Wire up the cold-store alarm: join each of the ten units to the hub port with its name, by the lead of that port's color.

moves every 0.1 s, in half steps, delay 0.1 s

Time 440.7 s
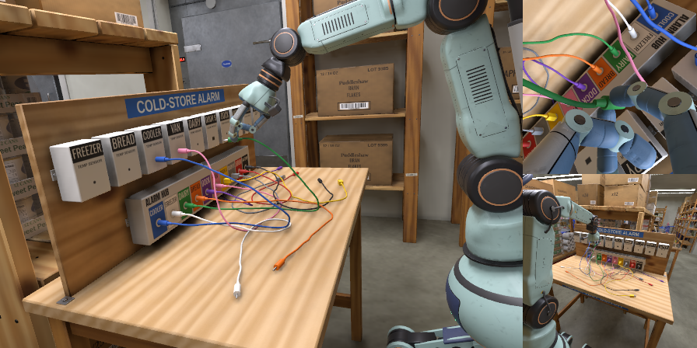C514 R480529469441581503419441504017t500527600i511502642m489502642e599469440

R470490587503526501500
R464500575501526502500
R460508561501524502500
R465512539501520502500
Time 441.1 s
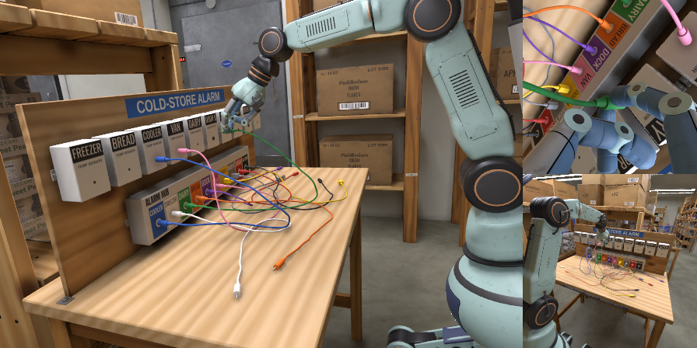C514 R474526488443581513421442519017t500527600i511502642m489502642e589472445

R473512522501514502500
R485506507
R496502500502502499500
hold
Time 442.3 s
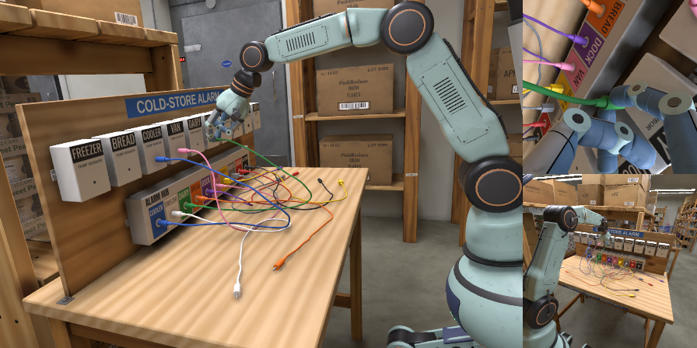C514 R463533491446581520423442528017t500527600i511502642m489502642e579477448

R481506500
R488502503
R489500505
R488500503
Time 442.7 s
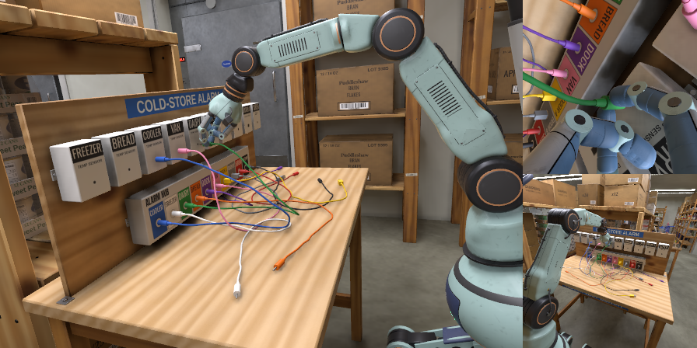C514 R459535490446582520423442528017t500527600i511502642m489502642e575480449

R489500505
R490500504
R493500504
hold
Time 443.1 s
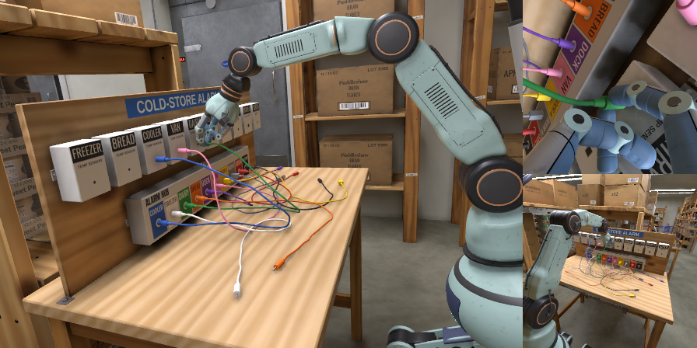C514 R457535491446582520423442528017t500527600i511501641m489502642e573481449

hold
hold
hold
R496500500
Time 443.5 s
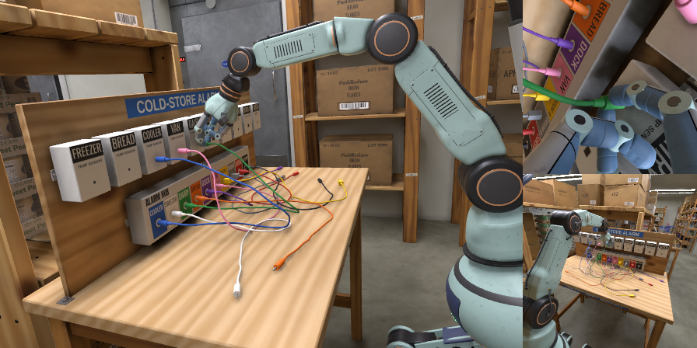C514 R457535491446582520423442528017t500527600i511501641m489502642e572481450

R491500501
R489500502
R489500505
hold
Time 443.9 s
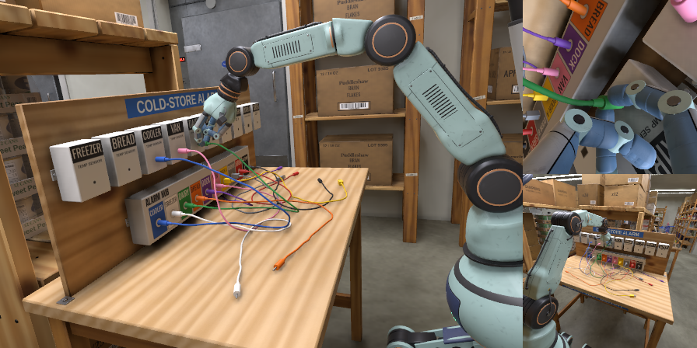C514 R455534492446582520423442528017t500527600i511500641m489500641e571482450

hold
R497502499
R500502500
R500500500
R500500500
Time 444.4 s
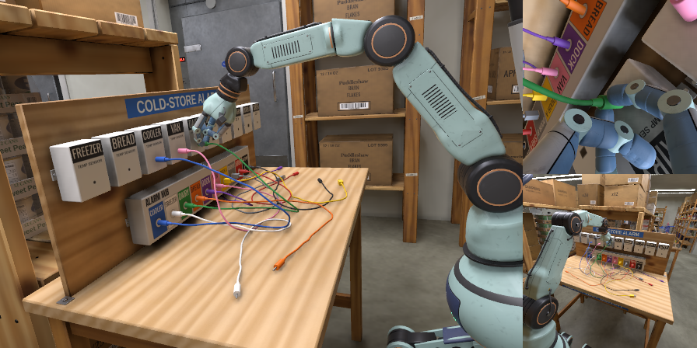C514 R455535492446582520423442528017t500527600i511500641m489500641e571482450

hold
hold
Rt500500499i507504499m493504499
hold
Rt500501501i507504499
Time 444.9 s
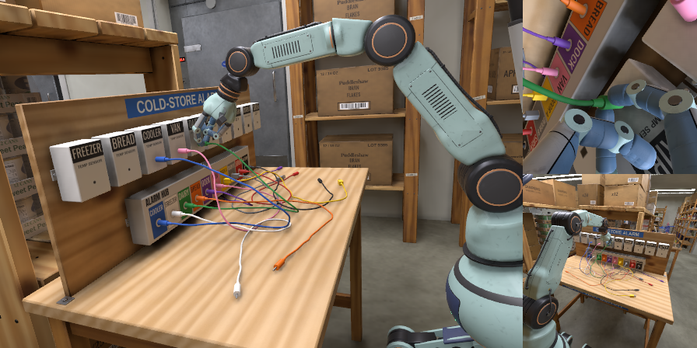C514 R455535492446582520423442528019t500527600i513501640m488502640e571482450

Ri508506501m492506501
Rt500501502i507507504m493507504
Rt500500502i501506504m497506504
Ri497503503m501503503
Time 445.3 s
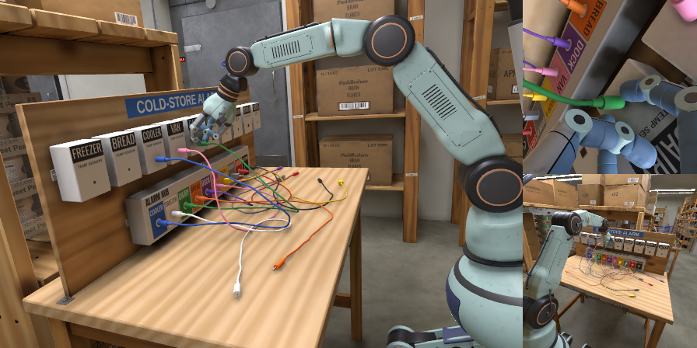C514 R455535492446582520423442528033t500528601i522508642m479508642e571482450

Rt500500499i497502503m502501503
Rt500500498i499501503m501501503
hold
hold
hold
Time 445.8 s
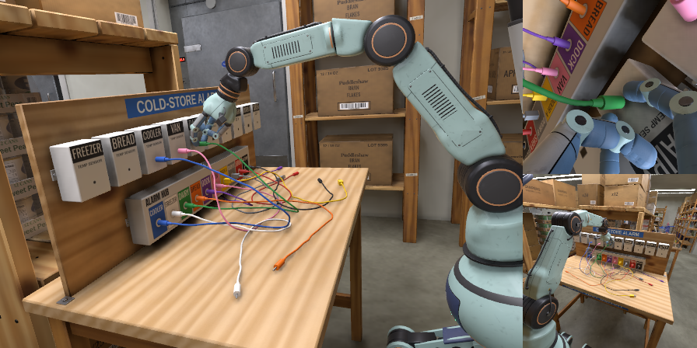C514 R455535492446582520423442528033t500528600i520511646m480511647e571482450

R520504494t500499500m501500500
R537508488t500499499
R530504491
Rt500501500
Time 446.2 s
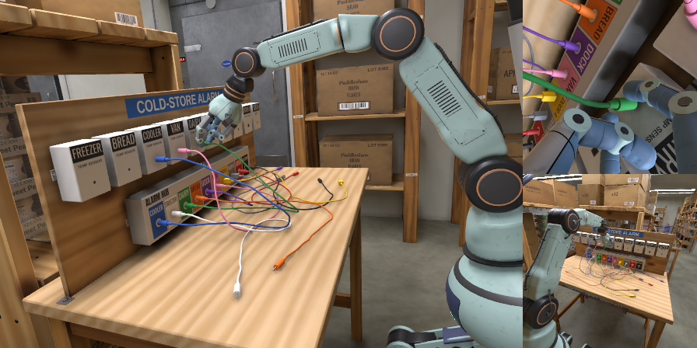C514 R460535490446581520424442528033t500527600i520511646m480511647e575480449

R498502501500500500500t500501501
Rt500501502
Rt500500502
Rt500500502i497499500m503499500
R500500500i494497498m506497498
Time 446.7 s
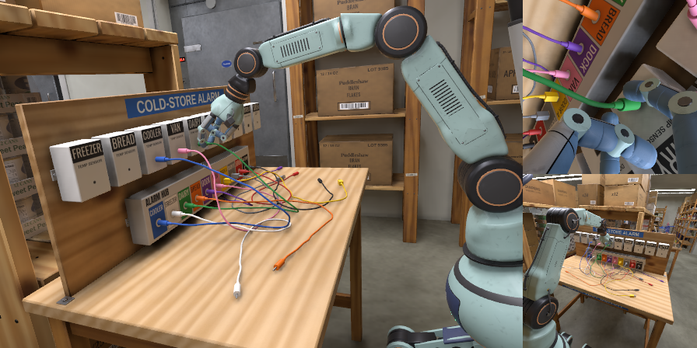C514 R460536490445581520424442528033t500528601i520511646m481511647e576479448

hold
Ri494497498m506497498
Rt500500499i494497497m505497497
Ri494497497m505497497
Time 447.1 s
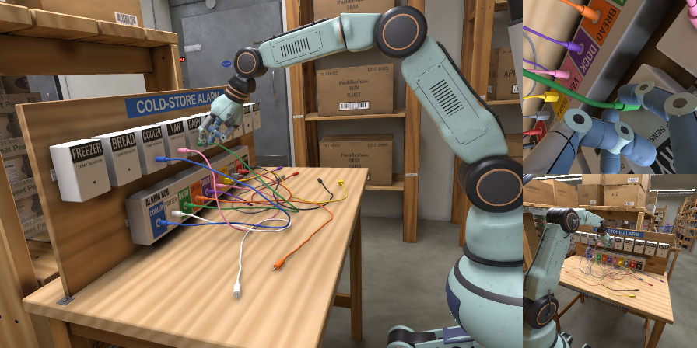C514 R460536490446581520424442528025t500528602i514508645m486508645e576479448

Rt500500501i495497497m505497497
Rt500500501i495497497m505497497
Ri495497497m505497497
Rt500499500i495498497
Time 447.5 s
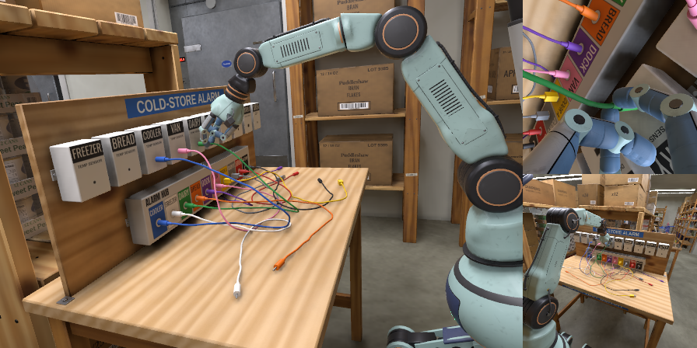C514 R460536490445581520424442528018t500528603i510506643m490506643e576479448

hold
hold
R489498502t500500499
R480496506t500500498
R472496508t500500497i496501499
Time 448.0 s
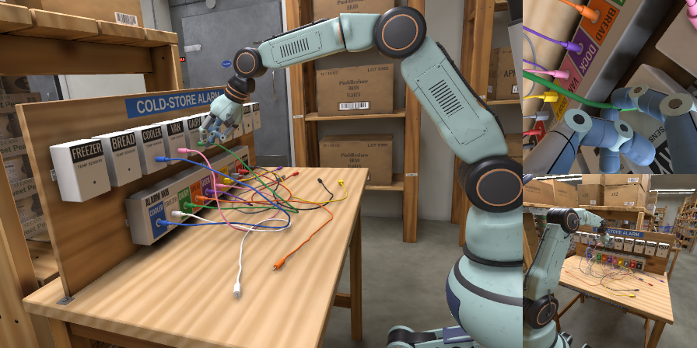C514 R460536490446581520424442528016t500528602i510503641m491504642e575479448

R467496511t500500499i498505501m503505501
R465496512i499506502m502507501
R464496514i496507501m503504500
R467500511
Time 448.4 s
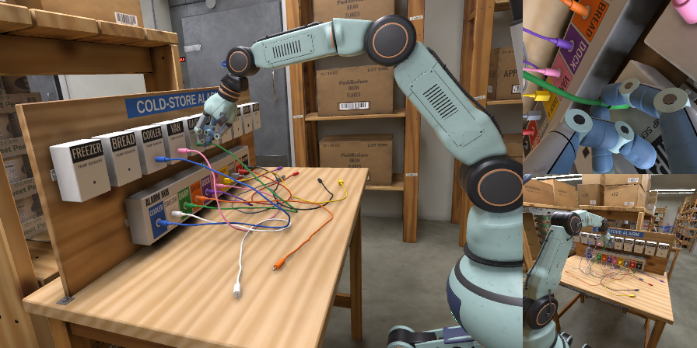C514 R456535492446582520423443528019t500528601i511492638m491493638e570483450

R484508505t500499499i494508501m505499498
R508508497i495505499m504503499
R520508494t500499499i495504499m505502499
R530506491t500500498i495501498m505499498
